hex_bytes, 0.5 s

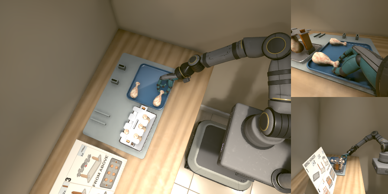R 7 939 380, -32 71 -63, -90 -1 44, 12, tips 13 22 104, 13 55 105, 5 36 62. Base. Camera 964, -8 93 35, 100 8 0

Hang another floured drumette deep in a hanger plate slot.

8C58087697F57F181DFFF8028317F780C7C17F38017FB7DC800800800
